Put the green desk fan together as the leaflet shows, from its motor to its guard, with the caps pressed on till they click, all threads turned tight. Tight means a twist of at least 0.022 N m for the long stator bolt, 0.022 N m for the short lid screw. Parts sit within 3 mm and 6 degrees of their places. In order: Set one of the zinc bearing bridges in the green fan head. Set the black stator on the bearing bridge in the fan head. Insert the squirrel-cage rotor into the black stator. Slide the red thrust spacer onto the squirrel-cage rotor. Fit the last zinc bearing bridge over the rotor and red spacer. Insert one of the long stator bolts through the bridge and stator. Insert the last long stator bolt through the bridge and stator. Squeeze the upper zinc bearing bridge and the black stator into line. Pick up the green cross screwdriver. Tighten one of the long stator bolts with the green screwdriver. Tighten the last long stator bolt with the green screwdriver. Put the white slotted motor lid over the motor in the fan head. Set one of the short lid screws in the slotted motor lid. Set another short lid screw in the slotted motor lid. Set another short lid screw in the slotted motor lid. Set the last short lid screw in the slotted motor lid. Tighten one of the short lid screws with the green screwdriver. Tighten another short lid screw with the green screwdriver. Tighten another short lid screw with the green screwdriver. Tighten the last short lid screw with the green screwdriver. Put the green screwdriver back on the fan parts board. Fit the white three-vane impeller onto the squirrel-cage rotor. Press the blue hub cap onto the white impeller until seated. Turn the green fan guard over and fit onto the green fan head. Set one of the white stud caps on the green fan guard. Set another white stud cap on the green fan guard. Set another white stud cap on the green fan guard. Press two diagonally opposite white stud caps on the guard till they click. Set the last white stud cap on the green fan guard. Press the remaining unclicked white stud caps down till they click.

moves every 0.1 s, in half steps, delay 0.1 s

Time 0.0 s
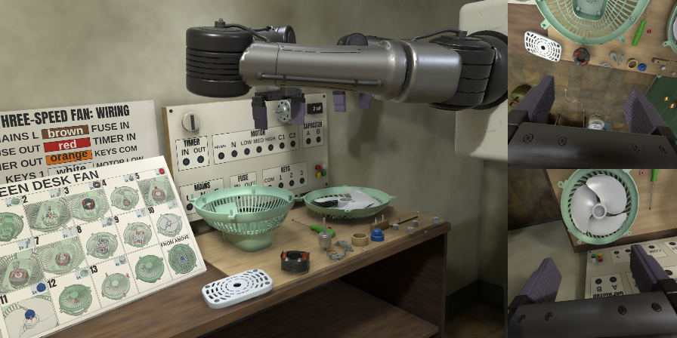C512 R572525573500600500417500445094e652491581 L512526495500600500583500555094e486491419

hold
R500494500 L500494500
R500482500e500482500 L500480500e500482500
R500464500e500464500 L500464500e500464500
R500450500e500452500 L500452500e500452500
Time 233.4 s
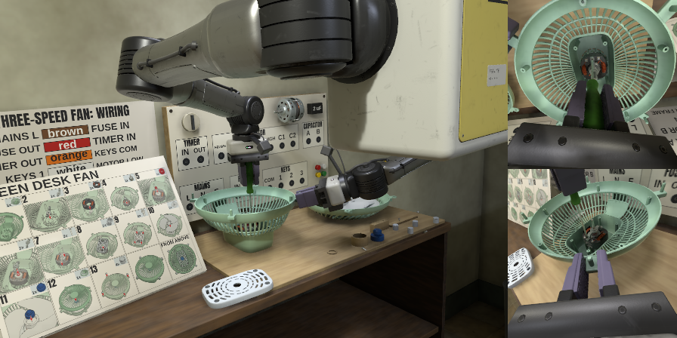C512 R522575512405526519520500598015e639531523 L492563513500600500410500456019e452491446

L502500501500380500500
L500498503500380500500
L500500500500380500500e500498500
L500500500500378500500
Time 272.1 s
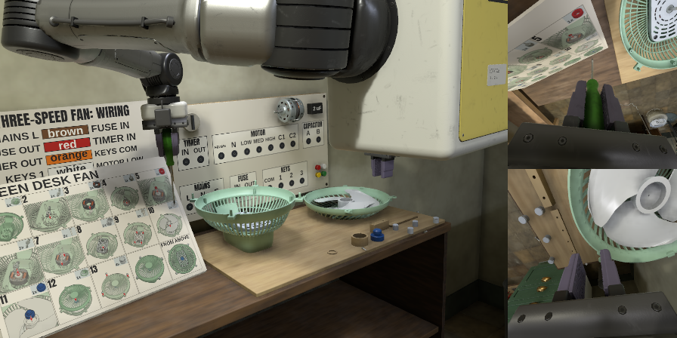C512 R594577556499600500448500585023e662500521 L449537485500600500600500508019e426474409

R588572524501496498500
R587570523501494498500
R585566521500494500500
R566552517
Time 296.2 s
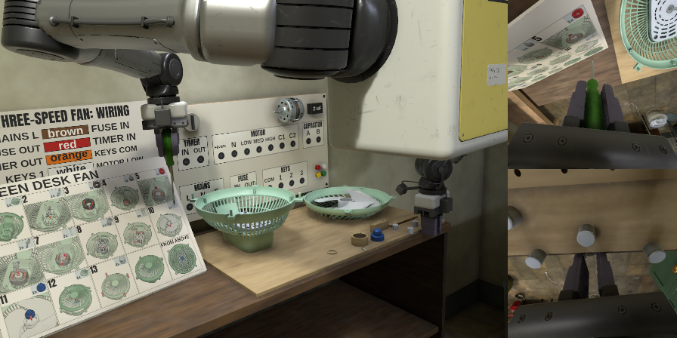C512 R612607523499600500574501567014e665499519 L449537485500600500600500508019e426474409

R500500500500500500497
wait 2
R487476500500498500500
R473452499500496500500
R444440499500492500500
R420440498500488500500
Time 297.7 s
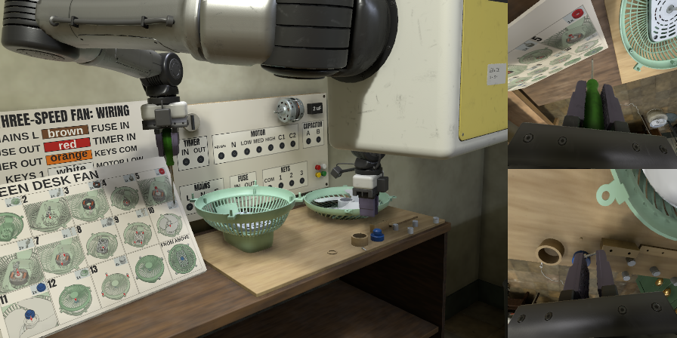C512 R564592521500600500555500583014e630506536 L449537485500600500600500508019e426474409

R418546497e409534512
R440540498
R467532500
R488528499
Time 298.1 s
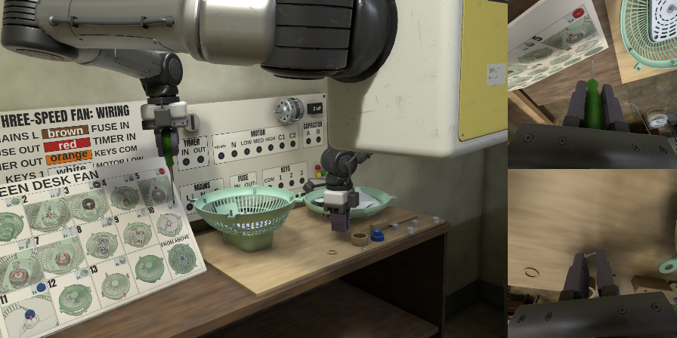C512 R548601521500600500554500584014e615513538 L449537485500600500600500508019e426474409

R500518500
hold
hold
hold
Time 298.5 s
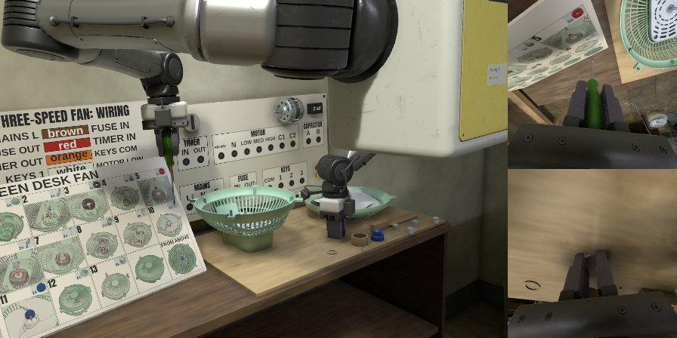C512 R548604521500600500555500584014e614514537 L449537485500600500600500508019e426474409

hold
R500500500500500500507
hold
hold
hold
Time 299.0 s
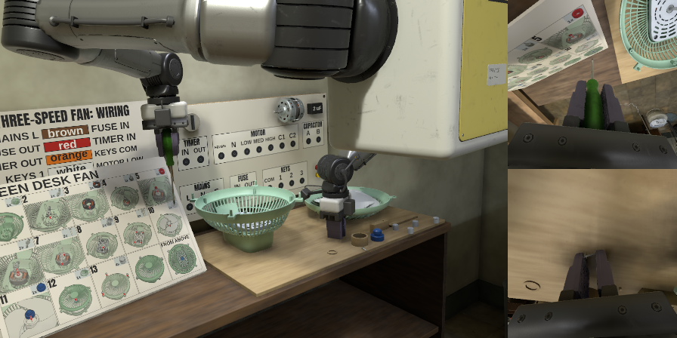C512 R548604521500600500555500584019e614514537 L449537485500600500600500508019e426474409

hold
hold
hold
hold
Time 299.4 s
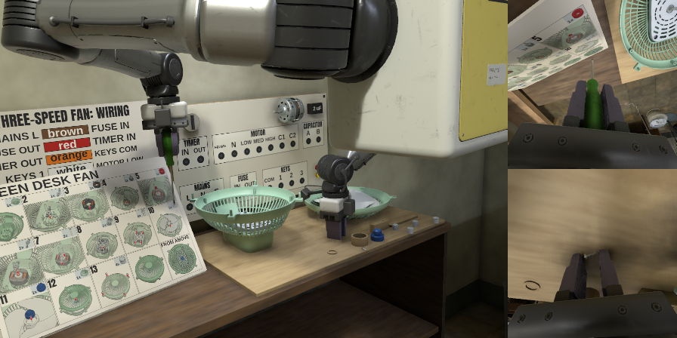C512 R548604521500600500555500584021e614514537 L449537485500600500600500508019e426474409

hold
hold
R500492500
R500482500
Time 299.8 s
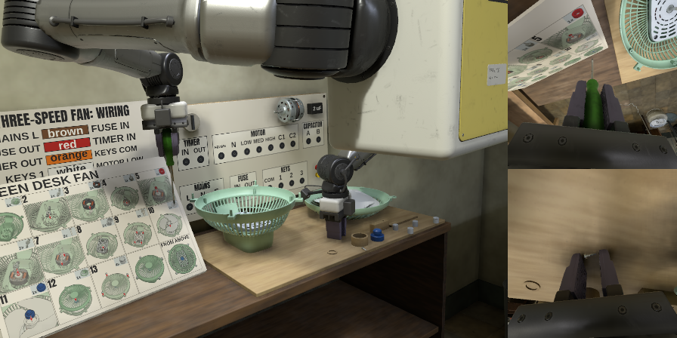C512 R548604521500600500554500584021e615514537 L449537485500600500600500508019e426474409

R500480500
hold
hold
hold
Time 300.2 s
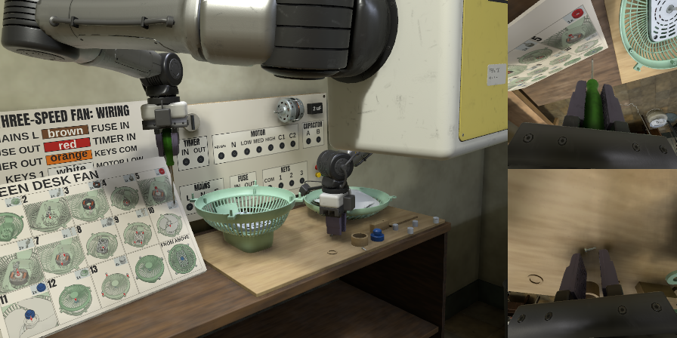C512 R548601521500600500555500584021e615513538 L449537485500600500600500508019e426474409

R494494498500536500500
R491486495500572500497
R489484494500588500500e504512495
R488486496500588500500e500508497
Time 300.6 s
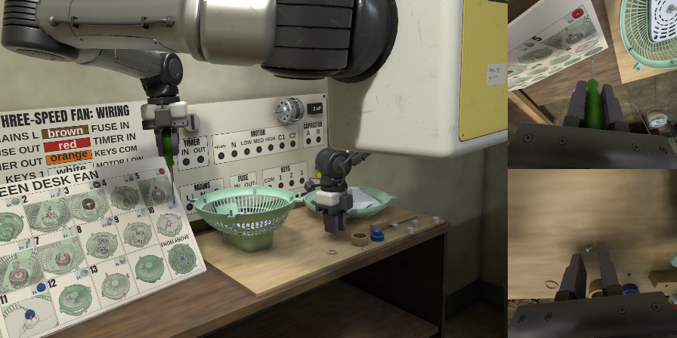C512 R546599520500600500583500555021e616515537 L449537485500600500600500508019e426474409

R488486496500588500500e500508497
R487484494500588500500
R489484494500588500500
R489486494500586500497
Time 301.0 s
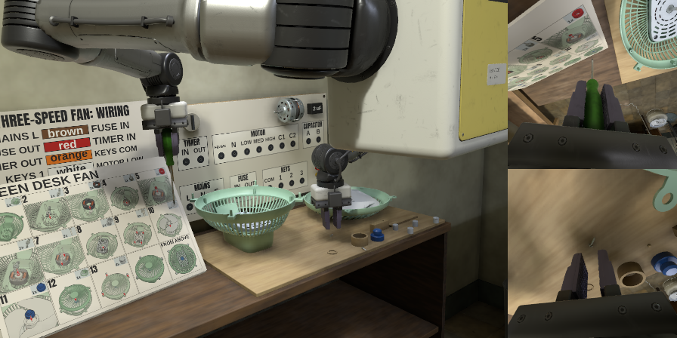C512 R544596519500600500600500495018e617517536 L449537485500600500600500508019e426474409

R491488495500576500500
R491490495500560500500e497506498
R494494498500538500500
R496496499500520500500
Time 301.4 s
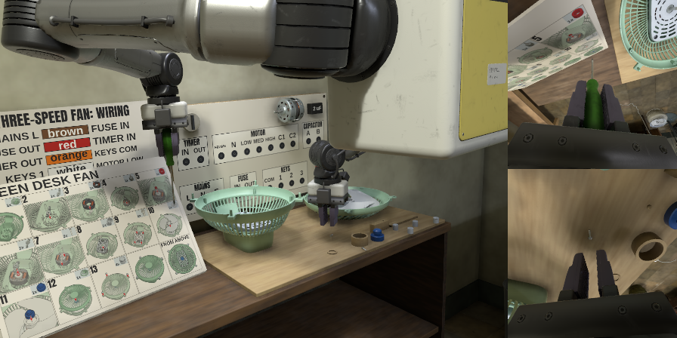C512 R542594518500600500588500452015e617519535 L449536485500600500600500508019e426474409

hold
hold
hold
R502530501502502501500
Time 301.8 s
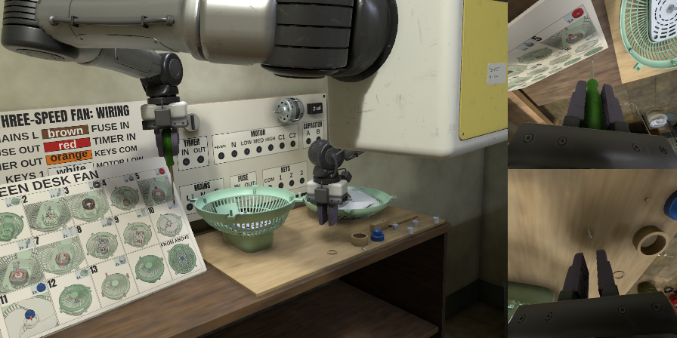C512 R542594518500600500586500450015e616519535 L449537485500600500600500508019e426474409

R502556501
R503556500502502501500
R500536500
R500518503
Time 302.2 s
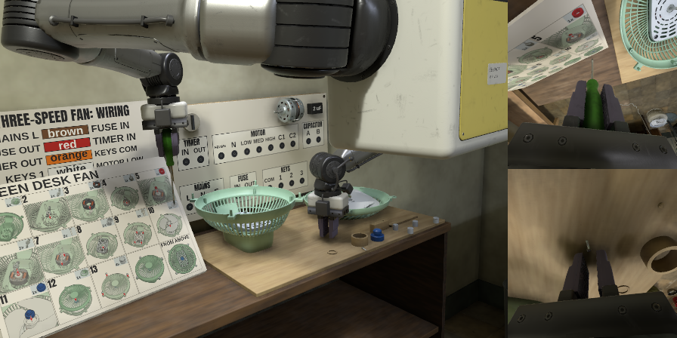C512 R542604518499600501586501448015e616524533 L449537485500600500600500508019e426474409

hold
hold
R500498500500500500497
R500498500500500500496
hold
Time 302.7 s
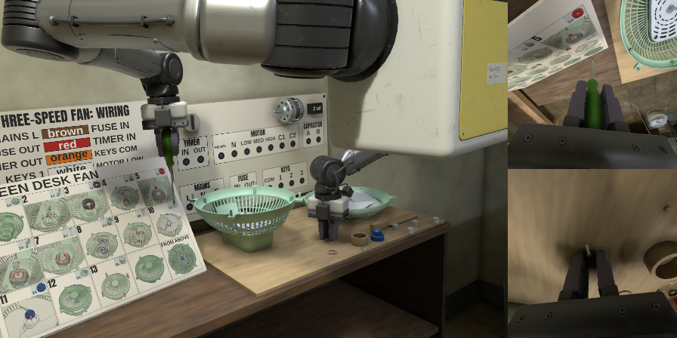C512 R542604518499600501586501448015e615524533 L449537485500600500600500508019e426474409

hold
hold
R500500500500500500497
hold
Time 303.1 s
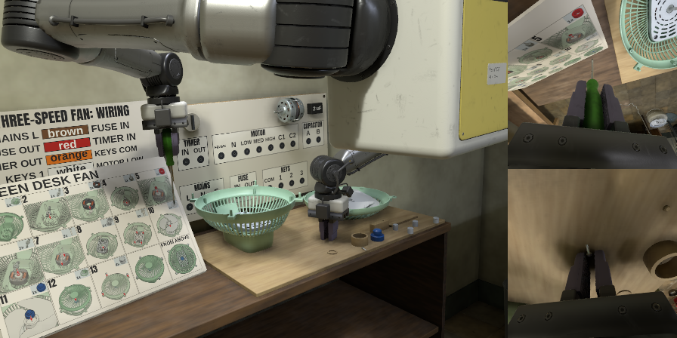C512 R542604518499600501586501448007e615524533 L449537485500600500600500508019e426474409

R500500500500500500497
hold
hold
R500500500500500500508
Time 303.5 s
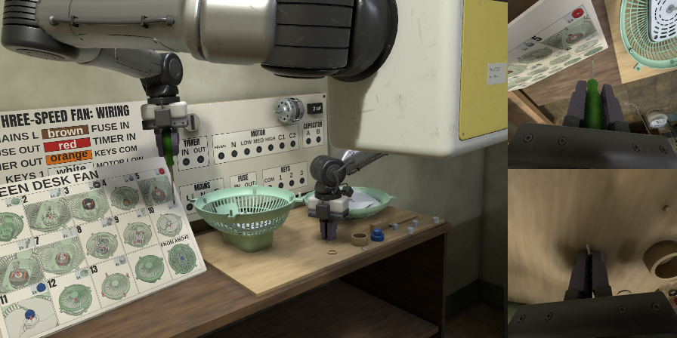C512 R542604518499600501586501448005e615524533 L449537485500600500600500508019e426474409

hold
hold
hold
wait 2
R506484487500504500500
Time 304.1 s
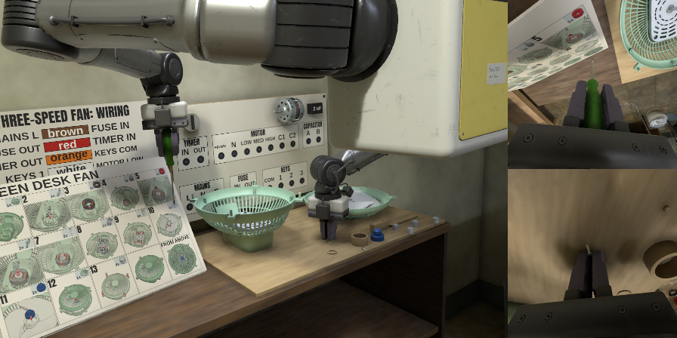C512 R542604518499600501586501448006e615524533 L449537485500600500600500508019e426474409

R513468467500508500508
R526468439498512499500e517494501
R535478418498518499500e517506495
R534488415498518499500e516516490
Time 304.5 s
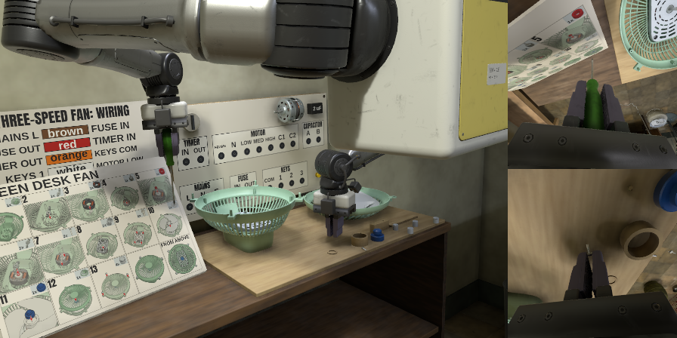C512 R547598507500600501581501441006e619524533 L449537485500600500600500508019e426474409

R530500427498516499500e513522487
R519520456498510499500e504522488
R510534485e500520490
R503526500e499510494
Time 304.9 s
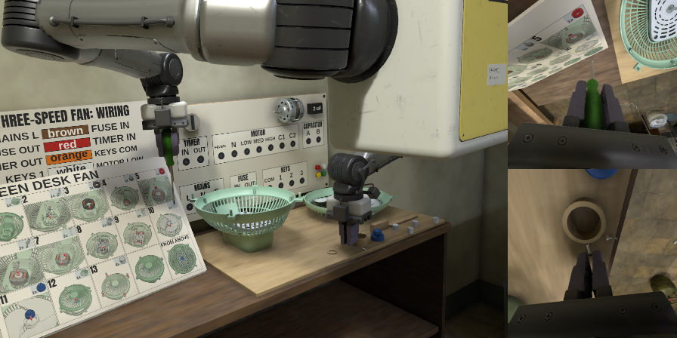C512 R551602497500600500576500435006e621528530 L449537485500600500600500508019e426474409

R502508501
R502494504
R503484505
R503480505
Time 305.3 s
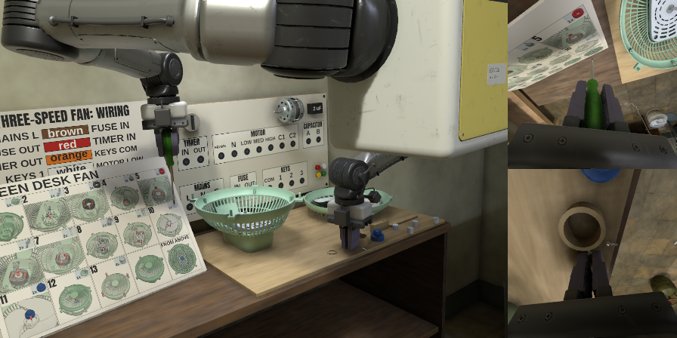C512 R552601497500600500576500435006e621528531 L449537485500600500600500508019e426474409

R505482507
R508486509
R510490510
R507494508
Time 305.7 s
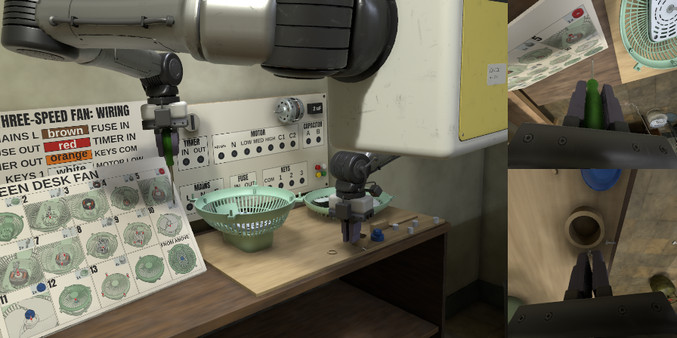C512 R553598499500600500576500435006e624526531 L449537485500600500600500508019e426474409

R500496503
R495486496
R493476492
R495478493
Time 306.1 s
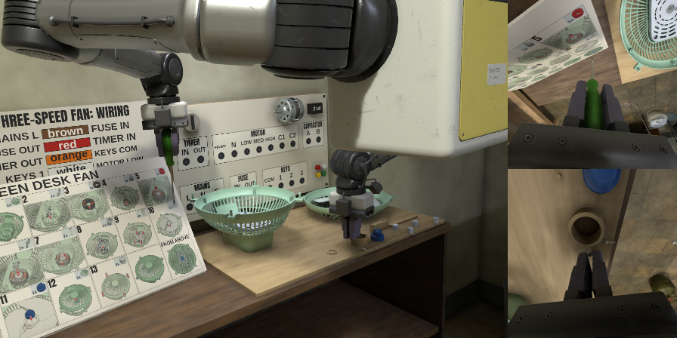C512 R553595498500600500576500435006e623525532 L449537485500600500600500508019e426474409

hold
R498498499
hold
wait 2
R484476508500496500500
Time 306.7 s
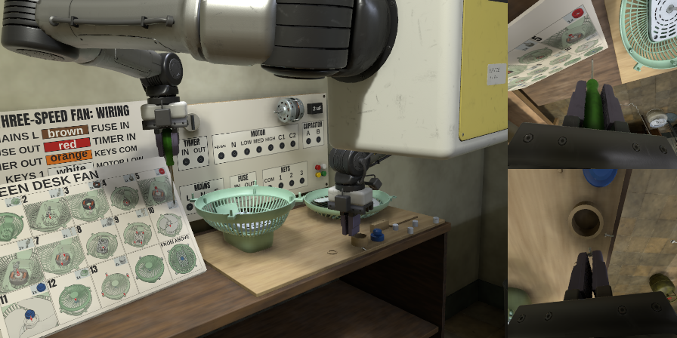C512 R552594498500600500576500435005e623525532 L449537485500600500600500508019e426474409

R468450515500494500500e475476516
R452430526500492500500e464464523
R445422528500490500500e461462523
R441420530500488500500e455462521
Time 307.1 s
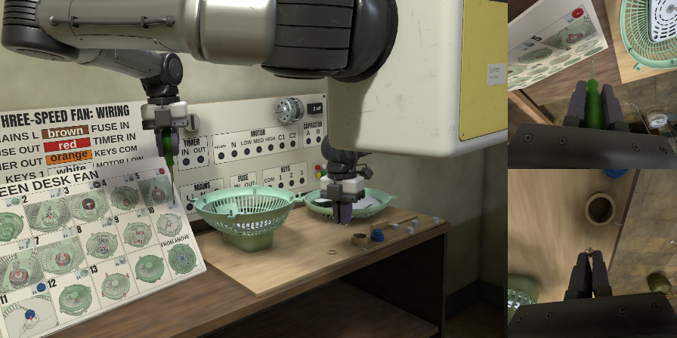C512 R545583502500600500579500439005e617518536 L449537485500600500600500508019e426474409

R438424530499486502500e452460518
R429434535497482500500e445466515
R421448539497478500500e436472510
R412468543499472502500
